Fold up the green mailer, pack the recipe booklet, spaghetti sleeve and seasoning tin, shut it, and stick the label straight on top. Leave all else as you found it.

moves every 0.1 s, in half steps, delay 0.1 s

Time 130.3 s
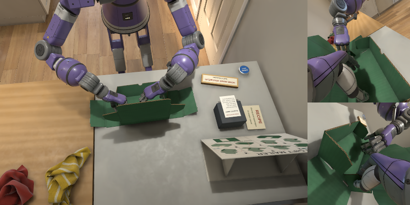C563 R456744359509587452599498514000t516539624i521552626m504552625r487550621e371703421 L496737377500600500596500526075t515498624i521409625m504408625r488408622e548712443

R497512499 L543438522502500489500
Rt504513495i499491496r501498499 L552454529508500478500
L555470534510500472500
L559478536510500467500
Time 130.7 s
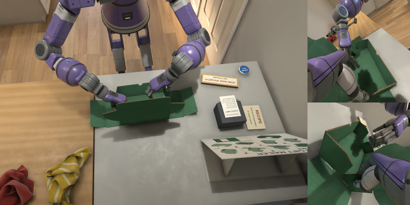C563 R456744359509587452599498514000t516539624i521552626m504552625r488550621e371703421 L505727382511599503596489526075t515498624i521409625m504408625r488408622e553707442

L563482538512502466500e548454500
L554484532509502470500e550446501
L531490518505500482500e531466499
Le509490499
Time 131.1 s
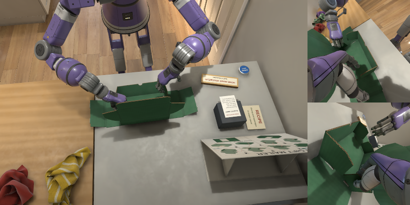C563 R456744359509587452599498514000t516539624i522552626m504552625r488550621e371703421 L517723389532594508591467524075t515498624i521409625m504408625r488408622e563698442

Rt503513496m500497499r500499500
L501500497
hold
Lt502499501i500498500
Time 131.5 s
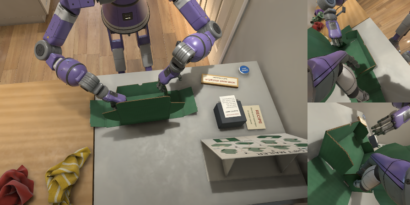C563 R456744359509587452599498514000t516539624i522552626m504551625r488551621e371703421 L518723389533594509591466524075t515498624i521409625m504408625r488408622e564697442

Lt523486501i501489498m500494501r500498500
Lt549461492i502473492m500479500r499487498
Lt554437474i504463483m500456489r497473494
Lt528424457i505463476m501451479r496459483
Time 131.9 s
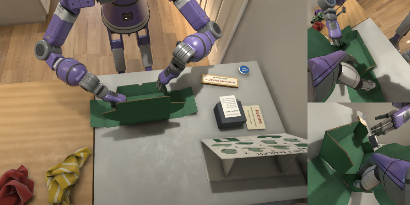C563 R456744359509587452599498514000t516539624i522552626m504551625r488551621e371703421 L518723389533594509591466524069t553474622i522389621m504392626r487399621e564697442

Lt493435459i503478483m501465479r496464480
Lt481462475m501485488r498482488
Lt486485491i501496496r499492492
Lt494496498i500509506m500506504r500498498
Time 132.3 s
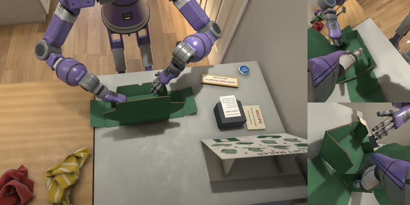C563 R456744359509587452599498514000t516539624i522552626m504551625r488551621e371703421 L518723389533594509591466524030t560399576i526359600m505349604r483359602e564697442

Lt500501502i498533513m500526514r501512507
Lt503503503i497551508m500549512r503538515
Lt503504503i497544499m500552502r503550508
Li499526492m500538493r502545496
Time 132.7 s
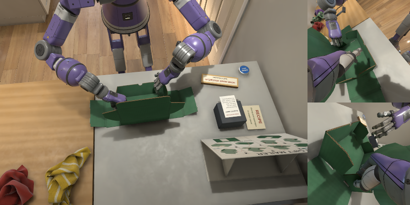C563 R456744359509587452599498514000t516539624i522552626m504551625r488551621e371703421 L518723389533594509591466524000t562401579i523409610m505399618r486396614e564697442

Lt502502501r501524493
Lm500506497
Lt503502500r500504498
L506508501
